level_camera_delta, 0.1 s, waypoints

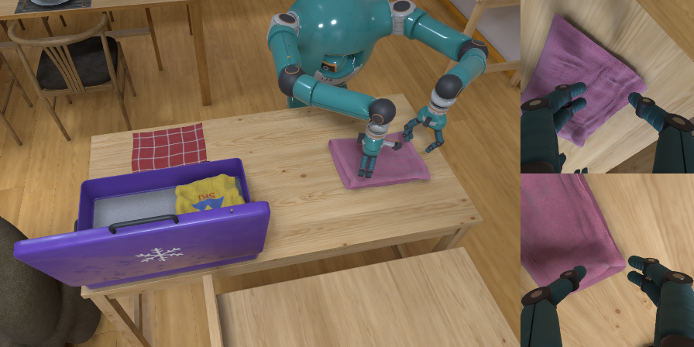R 348 998 817, 2 100 1, -26 2 -97, 56, tips 0 -37 146, 12 36 147, -12 36 147. L 541 993 909, -5 100 -2, 71 2 -70, 56, tips 0 37 145, 12 -36 146, -12 -36 146. Base. Camera 1097, 1 79 61, 100 -1 0

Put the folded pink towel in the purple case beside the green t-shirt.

R515495505500516502499t500500500i500501500m500500500 L490490520501485497501t500500500i500500500m500500500 B500500500
